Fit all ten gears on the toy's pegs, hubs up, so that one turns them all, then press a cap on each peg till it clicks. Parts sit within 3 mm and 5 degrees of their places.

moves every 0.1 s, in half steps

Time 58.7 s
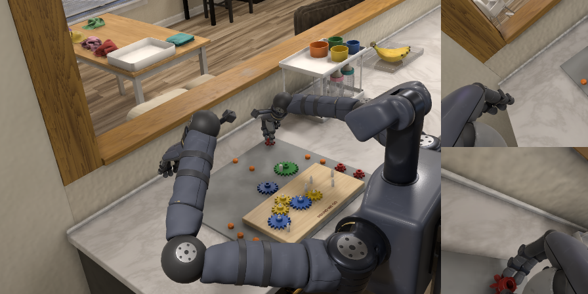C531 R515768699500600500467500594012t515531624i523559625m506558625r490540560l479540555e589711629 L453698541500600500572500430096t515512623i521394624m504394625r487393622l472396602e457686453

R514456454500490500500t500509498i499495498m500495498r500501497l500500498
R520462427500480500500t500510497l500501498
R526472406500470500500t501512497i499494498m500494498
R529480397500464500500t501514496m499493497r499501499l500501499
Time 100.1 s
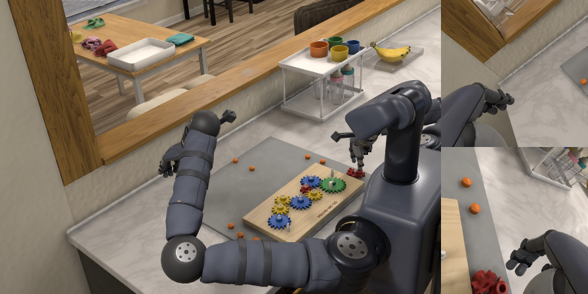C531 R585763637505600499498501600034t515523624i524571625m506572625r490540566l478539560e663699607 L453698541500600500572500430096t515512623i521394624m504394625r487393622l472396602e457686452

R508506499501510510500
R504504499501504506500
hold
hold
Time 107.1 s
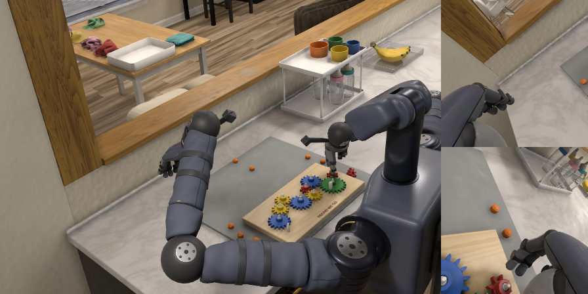C531 R563761632504600502506498600034t515522624i524571625m506571625r490541562l478540556e638707624 L453698541500600500572500430096t515512623i521394624m504394625r487393622l472396602e457686452

R512452500500496500500r500500502l500500502
R519460504500484500500
R523478503498470500500r500500502
R523490503498464500500r500500502l501500502
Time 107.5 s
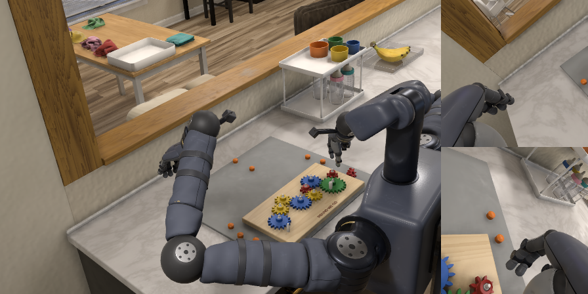C531 R566754633504600502491498600034t515522624i524571625m506572625r490541564l478540558e646704620 L453698541500600500572500430096t515512623i521394624m504394625r487393622l472396602e457686452

R523494503498462502500
R523498503498462502500
R523502503498460502500r500499501
R521504503498460500500e556488452
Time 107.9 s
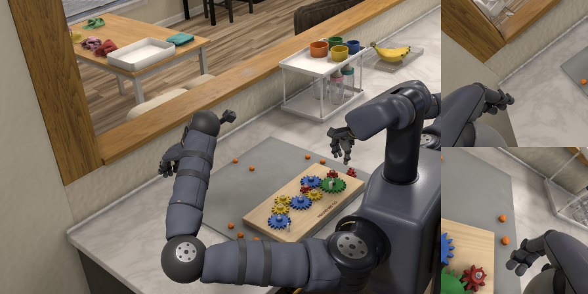C531 R571754634502600502463499593034t515522624i524571625m506572625r490540566l479539559e659700611 L453698541500600500572500430096t515512623i521394624m504394625r487393622l472396602e457686452

R521506503498462500500e552492453
R521510503498462502500e542494454
R519512504500462502500
R517514504500462502500
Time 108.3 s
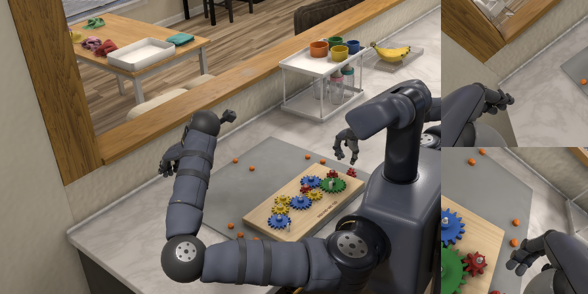C531 R575756634501600501438499579034t515522624i524571625m506572625r490540566l479539559e668698601 L453698541500600500572500430096t515512623i521394624m504394625r487393622l472396602e457686452

R517516504498462500500
R515518504498462500500
R514520502498464502500
R512522502500476502500
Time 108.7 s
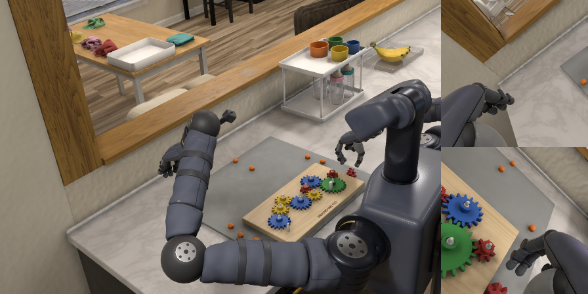C531 R578760635500600500420500560034t515522624i524571625m506572625r490540566l479539559e672695596 L453698541500600500572500430096t515512623i521394624m504394625r487393622l472396602e457686452

R510518503500488500500
R506510499
hold
hold
hold
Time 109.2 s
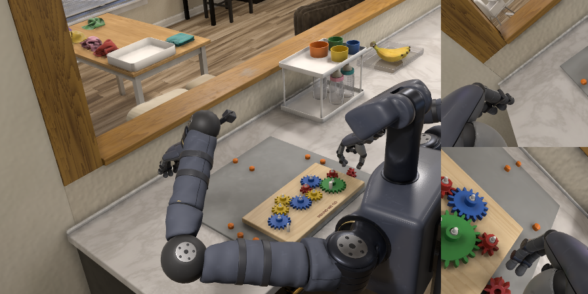C531 R579762635500600500418500557034t515522624i524571625m506572625r490540566l479539560e673695595 L453698541500600500572500430096t515512623i521394624m504394625r487393622l472396602e457686452

R500510500500502500500
R498520500
R498524500
R500522500
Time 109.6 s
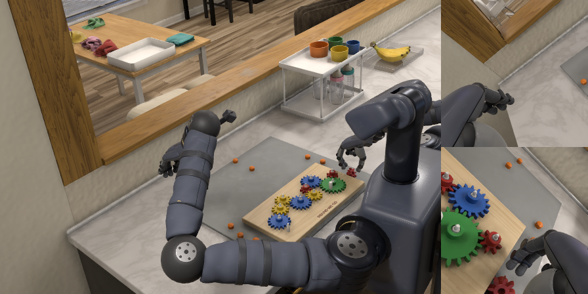C531 R579765635500600500419500558034t515522624i524571625m506572625r490540566l479539559e672695596 L453698541500600500572500430096t515512623i521394624m504394625r487393622l472396602e457686452

R502516500
R502508500
R504502497
R507500493
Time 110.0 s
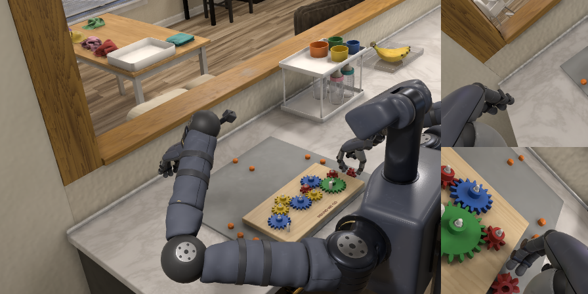C531 R579767635500600500419500558034t515522624i524571625m506572625r490540566l479539560e672695596 L453698541500600500572500430096t515512623i521394624m504394625r487393622l472396602e457686452

R511496492
R511492492
R509490493
R509492493
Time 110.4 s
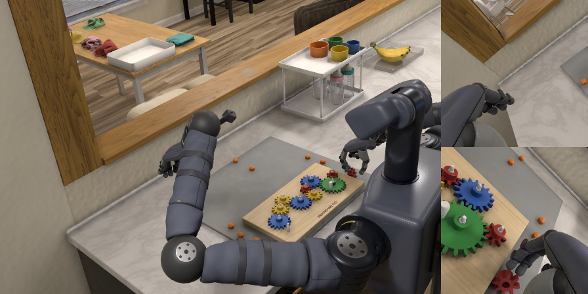C531 R582766633500600500419500558034t515522624i524571625m506572625r490540566l479539559e674694594 L453698541500600500572500430096t515512623i521394624m504394625r487393622l472396602e457686452

R511494492
R511494492e508502485
R511496492
R511496490
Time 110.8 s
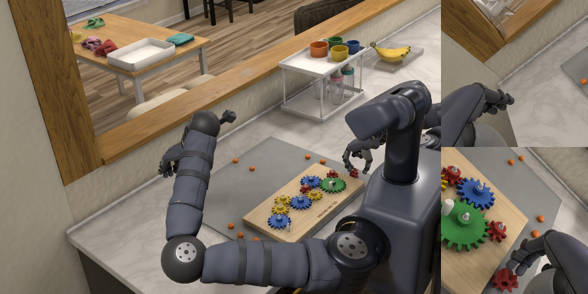C531 R584765632500600500419500558034t515522624i524571625m506572625r490540566l479539559e675693590 L453698541500600500572500430096t515512623i521394624m504394625r487393622l472396602e457686452

R511496490
R513496490
R513496492
R511498492
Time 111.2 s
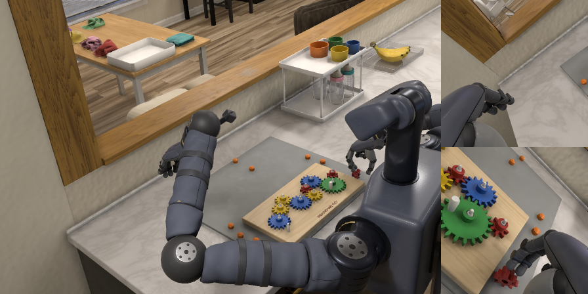C531 R586764630500600500419500558034t515522624i524571625m506572625r490540566l479539559e677692587 L453698541500600500572500430096t515512623i521394624m504394625r487393622l472396602e457686452

R511498492
R513500490
R513502490
R511502490
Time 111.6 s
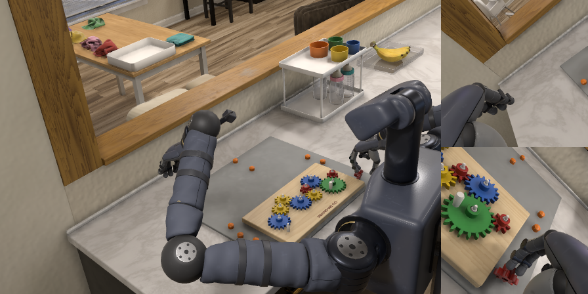C531 R589764628500600500419500558034t515522624i524571625m506572625r490540566l479539559e679690584 L453698541500600500572500430096t515512623i521394624m504394625r487393622l472396602e457686452

R507496493
R504488497500502500500
R500486502500508500500
R496488503500516500500
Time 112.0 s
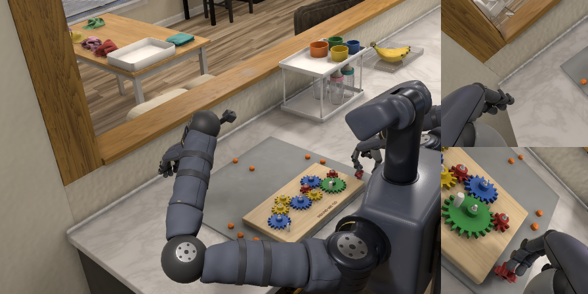C531 R590762627500600500420500560034t515522624i524571625m506572625r490540566l479539559e679690582 L453698541500600500572500430096t515512623i521394624m504394625r487393622l472396602e457686452

R492494503500524500500
R491500505500530500500
R491502507500532500500e494526519
R491502507500530500500
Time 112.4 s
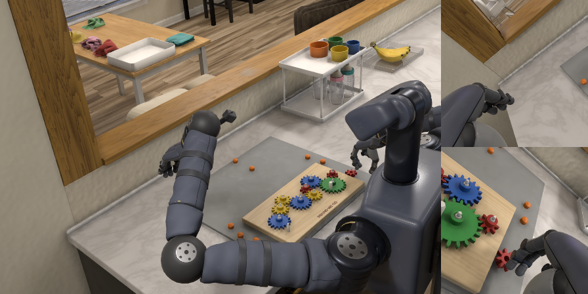C531 R588762628500600500434500575034t515522624i524571625m506572625r490540566l479539559e679693585 L453698541500600500572500430096t515512623i521394624m504394625r487393622l472396602e457686452

R491504507500526500500
R493504505500518500500
R494502503500510500500
R498500500
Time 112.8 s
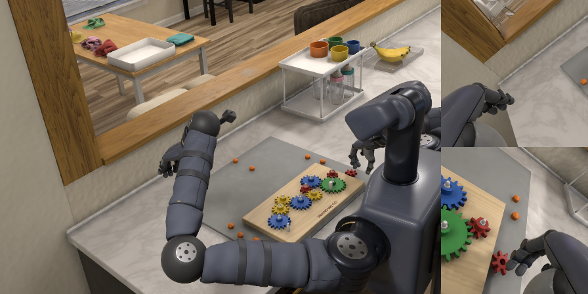C531 R587763630500600500445500584034t515522624i524571625m506572625r490540566l479539560e677696589 L453698541500600500572500430096t515512623i521394624m504394625r487393622l472396602e457686452

hold
hold
Rt500499501i500502501m500499500
Rt500492502i499510502m499492496
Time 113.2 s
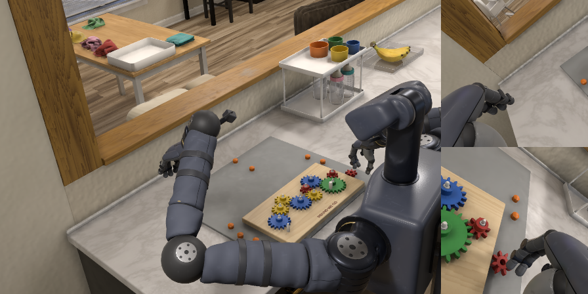C531 R587763630500600500445500584036t515521625i524573626m506571625r490540566l479539560e677696589 L453698541500600500572500430096t515512623i521394624m504394625r487393622l472396602e457686452

Rt500480502i496522502m499476477
Rt500472499i495528498m500475462
Rt500475497i494522496m501485462
Ri495511497m501495477
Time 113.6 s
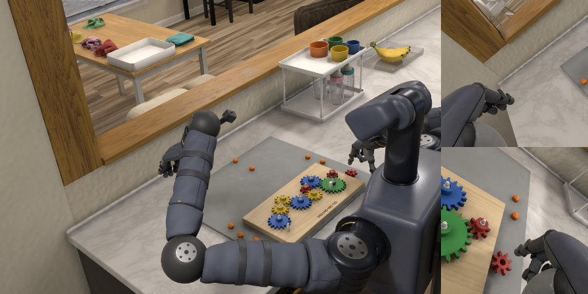C531 R587763630500600500445500584066t515492624i517602625m506544583r490540566l479539559e677696589 L453698541500600500572500430096t515512623i521394624m504394625r487393622l472396602e457686452

hold
Rm500499494
Rm500500496
R498500500t500507501i500486502
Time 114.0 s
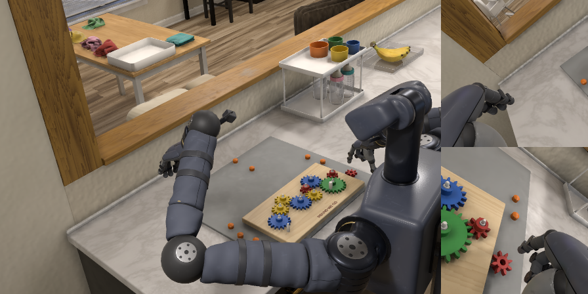C531 R587763630500600500445500584071t515489623i515605624m506543575r490540566l479539560e677696589 L453698541500600500572500430096t515512623i521394624m504394625r487393622l472396602e457686452

R496500503t500511501i500482502
R493500505502496498500t500514501i500485501
R489500508505490495500t500512500i500488500
R487502508507486495500t500511500i500489500
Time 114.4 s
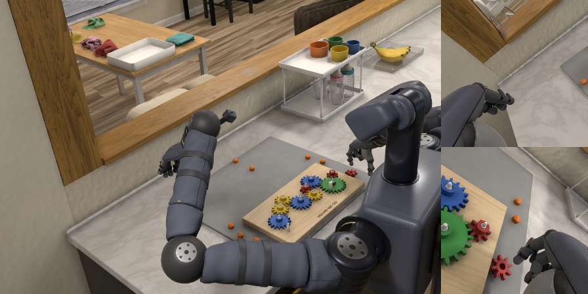C531 R585763631502600503441499581043t515505624i515583626m506543575r490540566l479539559e676696591 L453698541500600500572500430096t515512623i521394624m504394625r487393622l472396602e457686452

R485502508507484495500t500512500i500495500
R487502510509482495500t500505500
R487502510509482495500t500504500i500495500m500500499r500500499
R487504508507484493500t500501500i500497500r501500500
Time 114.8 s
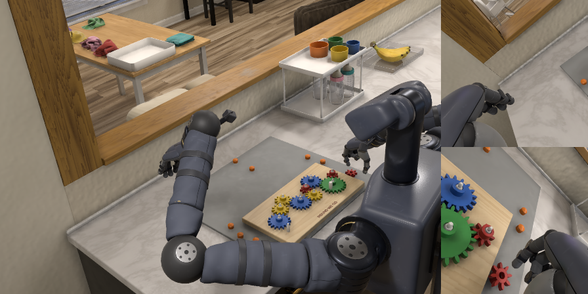C531 R582763633505599509432497573032t515513625i515577626m506543574r490540566l479539559e674696594 L453698541500600500572500430096t515512623i521394624m504394625r487393622l472396602e457686452

R487506508507484493500t500503500r501500500
R487508508507484495500t500504499i500496499r500500499
R489512506507486495500t501510499i501490499m500500497r499500498l500500498
R492516503506490497500t500501500i500502500m500501500r499500500l500499500
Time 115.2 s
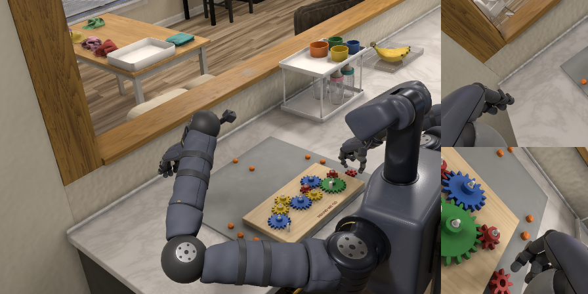C531 R580765635508599515424497565022t516520624i516571625m506543572r490540565l479540559e671696597 L453698541500600500572500430096t515512623i521394624m504394625r487393622l472396602e457686452

R496520503r500500501
R498520502500498500500m500500502l500500501
R498518500
R500514500
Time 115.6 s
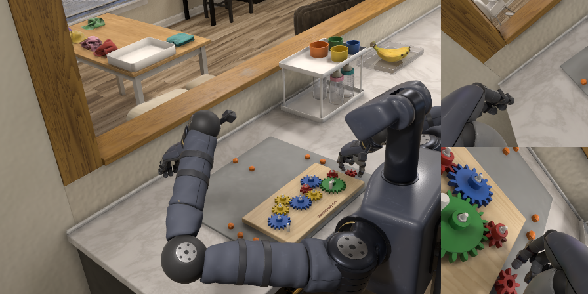C531 R579770635508598515423497563029t515517624i515577625m506543574r490540566l478539560e670697599 L453698541500600500572500430096t515512623i521394624m504394625r487393622l472396602e457686452

R500508500
hold
hold
R500500500
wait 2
Rt500506500i500495500
hold
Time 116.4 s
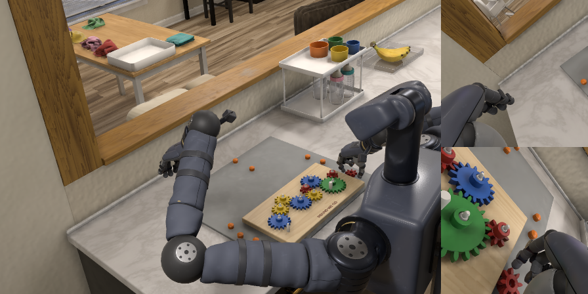C531 R579770635508598515423497564027t515518624i515576625m506543574r490540566l478539560e670697600 L453698541500600500572500430096t515512623i521394624m504394625r487393622l472396602e457686452

Rt500506500i500495500
Rt500504500i500496500
Rt500504500i500496500
Rt500504500i500496500
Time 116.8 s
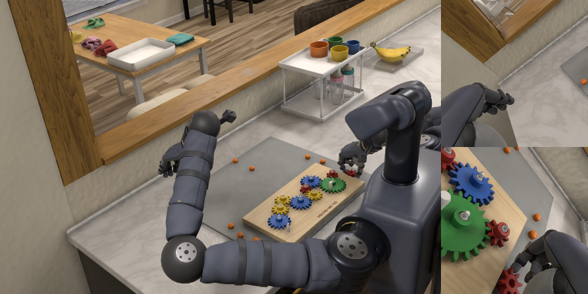C531 R579770635508598515423497564018t515524624i516570625m506543574r490540566l478539560e670697600 L453698541500600500572500430096t515512623i521394624m504394625r487393622l472396602e457686452

Rt500504500i500496500
Rt500499500i499498500
Rt500503499i500496499m500500499r500500499
Rt500506499i500494499m500500497r500500497l501500497
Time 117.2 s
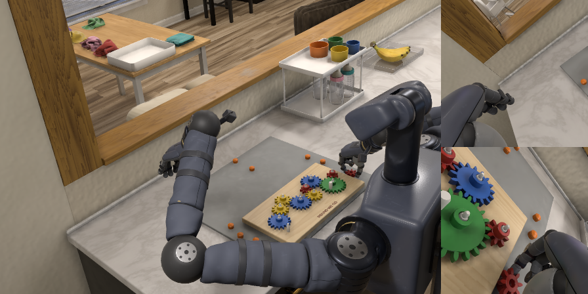C531 R579770635508598515423497564016t515525624i515568625m506543574r490540566l478539560e670697600 L453698541500600500572500430096t515512623i521394624m504394625r487393622l472396602e457686452

Rt501508499m500500497
Rm500500497r500500497
Rt500506499i501494499m500500497r500500497l500500498
Rt500505499m500500497r500500497l500500498
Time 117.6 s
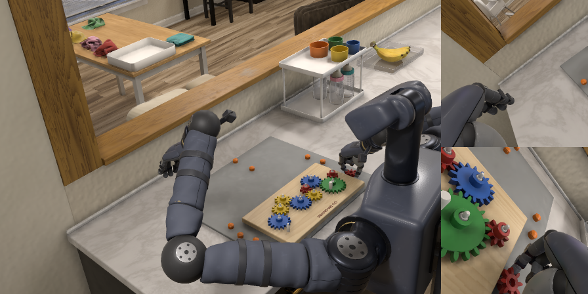C531 R579770635508598515423497564013t515528624i515568626m506543570r490540562l479539556e670697600 L453698541500600500572500430096t515512623i521394624m504394625r487393622l472396602e457686452

Rm500500497r500501498l500501498
hold
Rm500501498r500501499l500501498
R500496500
R500490500r499501499
